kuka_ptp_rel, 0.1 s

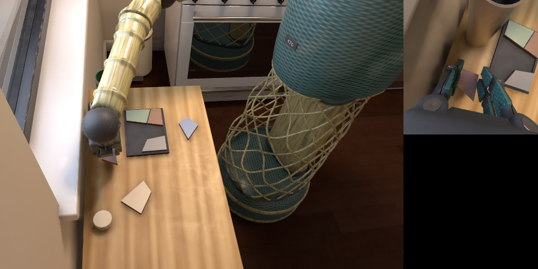R joints 92 4 74 60 92 98 159, 872 54 71, -8 -37 -93, -97 23 -1, 40. Torso joints 675. Camera 976 651 925, -36 -49 -79, -88 45 12

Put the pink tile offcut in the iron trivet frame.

PTP_REL {A1 0.76, A2 1.02, A3 -0.42, A4 3.11, A5 -1.26, A6 -1.09, A7 -4.08}
GRIP(29.8)
